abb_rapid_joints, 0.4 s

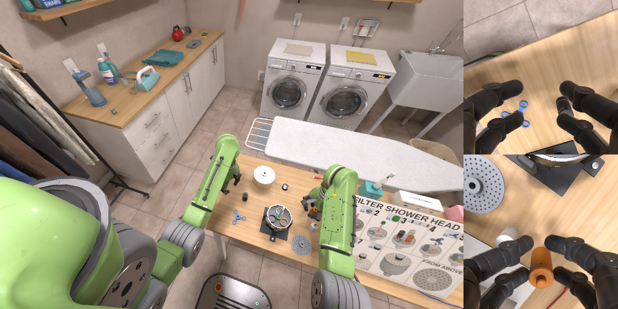R joints 1 -16 61 58 134 129 98, 490 -201 957, 1 0 -100, 82 57 1, 9, tips 18 -14 146, 18 12 145, -18 20 147, -18 -19 147. L joints -5 -13 55 70 58 -145 -140, 478 164 988, 0 0 -100, 92 -39 0, 34, tips 18 25 147, 18 -25 146, -18 -25 146, -18 25 146. Torso joints 843. Base. Camera 107 24 1684, 60 20 -77, 32 -95 0
T_ROB_R: MoveAbsJ [0.5,-15.8,61.3,57.8,133.8,128.9,98.3], vmax, fine, tool0;
T_ROB_R: g_MoveTo 9.5;
T_ROB_R: Set_thumb [18.4,-13.8,145.7];
T_ROB_R: Set_index [18.4,11.7,145.2];
T_ROB_R: Set_middle [-18.4,19.5,146.9];
T_ROB_R: Set_ring [-18.4,-19.4,147.1];
T_ROB_L: MoveAbsJ [-4.9,-13.4,54.7,70.1,57.8,-145.0,-140.0], vmax, fine, tool0;
T_ROB_L: g_MoveTo 34.3;
T_ROB_L: Set_thumb [18.4,25.4,146.5];
T_ROB_L: Set_index [18.4,-24.9,146.2];
T_ROB_L: Set_middle [-18.4,-24.9,146.2];
T_ROB_L: Set_ring [-18.4,24.9,146.2];
Set_torso [842.7];
Set_base [0.0,0.0,0.0];

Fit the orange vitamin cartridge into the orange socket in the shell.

T_ROB_R: MoveAbsJ [-1.6,-33.4,79.4,61.2,128.5,136.7,56.7], vmax, fine, tool0;
T_ROB_R: g_MoveTo 17.7;
T_ROB_R: Set_thumb [18.4,-16.6,146.8];
T_ROB_R: Set_index [18.4,17.1,147.0];
T_ROB_R: Set_middle [-18.4,14.7,146.6];
T_ROB_R: Set_ring [-18.4,-16.1,146.9];
T_ROB_L: MoveAbsJ [-4.9,-13.2,54.6,70.0,57.7,-144.9,-140.1], vmax, fine, tool0;
T_ROB_L: g_MoveTo 34.4;
T_ROB_L: Set_thumb [18.4,25.1,147.2];
T_ROB_L: Set_index [18.4,-25.3,146.3];
T_ROB_L: Set_middle [-18.4,-25.3,146.3];
T_ROB_L: Set_ring [-18.4,25.3,146.3];
Set_base [0.0,0.2,0.0];
